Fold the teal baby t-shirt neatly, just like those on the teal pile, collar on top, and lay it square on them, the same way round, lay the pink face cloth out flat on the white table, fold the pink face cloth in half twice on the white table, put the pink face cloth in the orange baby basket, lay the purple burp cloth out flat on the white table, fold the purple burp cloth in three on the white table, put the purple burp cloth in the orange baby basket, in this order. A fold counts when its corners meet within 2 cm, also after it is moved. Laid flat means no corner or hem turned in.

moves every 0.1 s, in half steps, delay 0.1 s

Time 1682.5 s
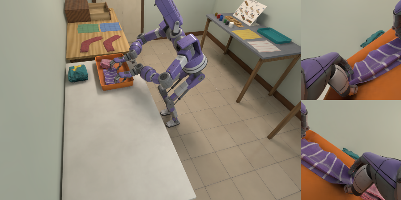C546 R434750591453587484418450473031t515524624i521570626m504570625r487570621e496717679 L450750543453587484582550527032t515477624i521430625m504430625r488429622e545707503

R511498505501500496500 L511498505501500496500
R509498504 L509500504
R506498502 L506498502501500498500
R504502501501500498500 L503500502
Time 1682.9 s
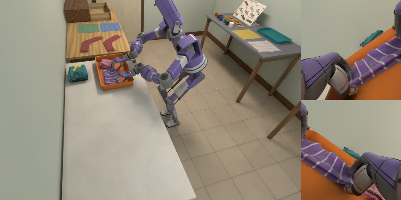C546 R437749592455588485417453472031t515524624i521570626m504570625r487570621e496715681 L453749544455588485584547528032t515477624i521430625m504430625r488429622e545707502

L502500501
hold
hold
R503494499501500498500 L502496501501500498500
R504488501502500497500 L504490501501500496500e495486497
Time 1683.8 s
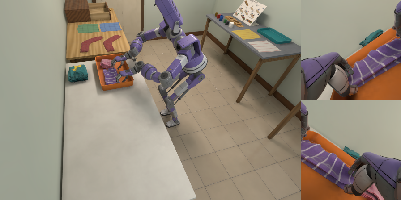C546 R439746593460590486414457471031t515524624i521570626m504570625r487570621e495713681 L455746545460591486586542529032t515477624i521430625m504430625r488429622e545703501

R493462503508500481500 L494462494506500480500
R490464505508500477500 L490464489507500478500
R484464506508500477500 L487464487508500477500
R481466507507500478500 L487466487507500478500
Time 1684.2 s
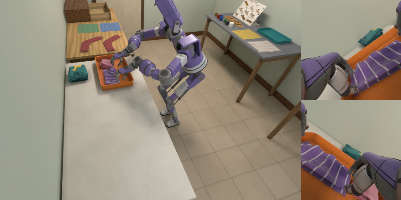C546 R438739593472596491409471470031t515524624i521570626m504570625r487570621e491707679 L454739544472596490590529531032t515477624i521430625m504430625r488429622e542697501

R481466507506500480500 L486466489508500481500
R480468509506500483500 L486468489506500483500
R478470507504500486500 L486472489505500484500e485470505
R476472508504500486500 L484472487504500486500
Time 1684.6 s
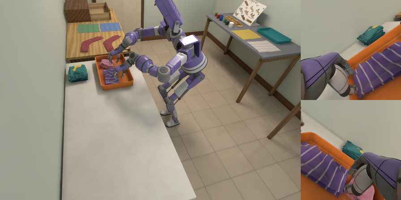C546 R435732595487599495406486469031t515524624i521570626m504570625r487570621e487701677 L452732541487599496594514532032t515477624i521430625m504430625r488429622e539691501

R473474509504500486500 L481472485503500488500
R471476508505500489500 L481474485505500489500
R471478508503500492500 L482478488504500491500
R474482507503500492500e490476486 L483482489503500492500
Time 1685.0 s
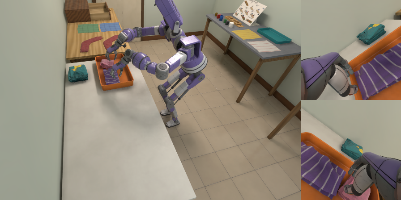C546 R430727597496600498405496468031t515524624i521570626m504570625r487570621e485696673 L449727539496600499595504532032t515477624i521430625m504430625r488429622e536686503

R480486506 L488488492
R485490505 L491490492499500497500
R494496501501500498500
R497498501
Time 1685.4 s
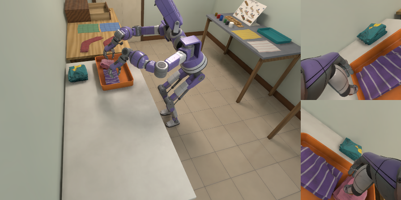C546 R426724598500600500405500468031t515524624i521570626m504570625r487570621e484693671 L446724537500600500595500532032t515477624i521430625m504430625r488429622e534684505

hold
hold
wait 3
Rt504502500i501504500m500501500
Rt527514498i501518500m500513503r500505502
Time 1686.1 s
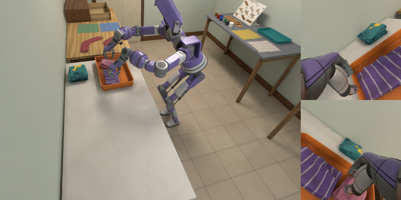C546 R425724598501600500405501468031t515524624i521570626m504570625r487570621e483693671 L446724537500600500595500532032t515477624i521430625m504430625r488429622e534684505

Rt547534486i503546492m499541502r499522502
Rt547552469i505561478m500560493r497552493
Rt522561457i504549475m500565475r496563478
Rt496550461i503525483m501542476r497545479
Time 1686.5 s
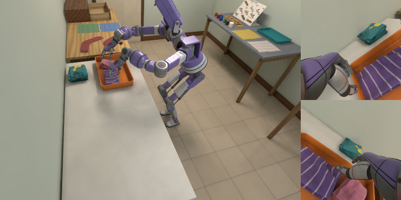C546 R425724598501600500405501468044t568563605i525624614m504621625r485608621e483693671 L446724537500600500595500532032t515477624i521430625m504430625r488429622e534684505

Rt485530477i501509492
Rt491510492i499500501m500504496
Rt496495505i493478517m499479514r500492506
Rt495479513i490445527m499432519r502454518
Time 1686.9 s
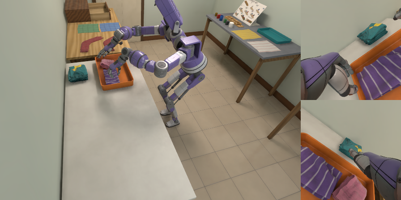C546 R425724598501600500405501468026t559602574i526638603m504650605r483640603e483693671 L446724537500600500595500532032t515477624i521430625m504430625r488429622e534684505

Rt485465513i493422520m501402488r505413499
Rt472456503i498431506m503420459r506414461
Rt470461494m502461456r505449451
Ri501486497m501491478r502486467
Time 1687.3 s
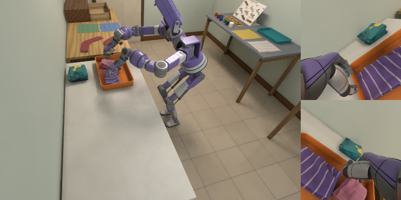C546 R425724598501600500405501468000t538563587i517557627m505547591r489544590e483693671 L446724537500600500595500532032t515477624i521430625m504430625r488429622e534684505

Rt490491496i500495499m500498493
Rt497498497m500499494r500500494
R498502496t499499499m500500495r500500495 L497504501t500495500i500505500m500505500r500506500
R492508490501502498500t498498499 L492512502t500489500i500511500m500511500r500512500
